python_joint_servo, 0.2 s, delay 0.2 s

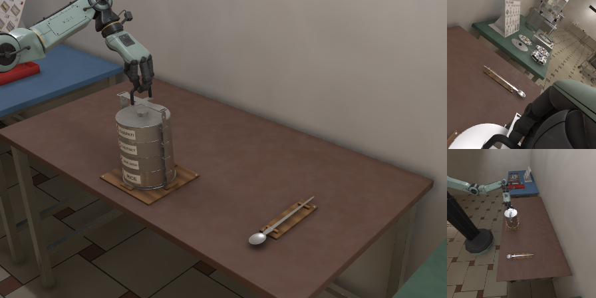R joints -36 58 45 -39 -101 84, 743 320 324, 3 -1 -100, 55 -83 3, 5, tips 19 43 148, 30 67 150, 7 67 149, -13 51 67. Torso joints 753. Base. Camera 591 -1286 999, 21 84 -49, 97 -25 -2
arm.servo_j([-0.626, 1.021, 0.780, -0.687, -1.760, 1.467])
arm.gripper.move(0.005)
arm.move_thumb(0.019, 0.043, 0.148)
arm.move_index(0.030, 0.067, 0.150)
arm.move_middle(0.007, 0.067, 0.149)
arm.move_ring(-0.013, 0.051, 0.067)
torso.move(0.753)
base.move(0.000, 0.000, 0.000)

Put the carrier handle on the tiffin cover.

arm.servo_j([-0.626, 1.008, 0.780, -0.683, -1.751, 1.474])
arm.gripper.move(0.000)
arm.move_thumb(0.020, 0.054, 0.145)
arm.move_index(0.029, 0.060, 0.148)
arm.move_middle(0.007, 0.062, 0.147)
